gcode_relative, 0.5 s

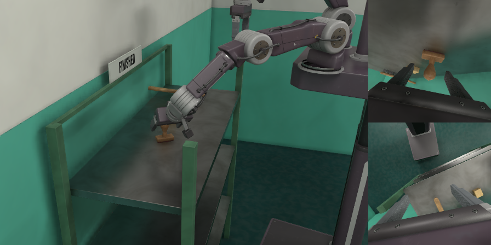R 407 3 287, 0 0 -100, 0 100 0, 110. L 510 448 62, 54 -54 -64, 71 71 0, 81. Camera -58 1478 600, 40 -82 -41, -90 -44 2

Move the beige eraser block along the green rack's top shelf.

T1 G91 G1 X0.4 Y-0.1 Z-0.1
T2 G91 G1 X-23.9 Y22.2 Z39.1 A0.0 B1.1 C1.1 S88.3
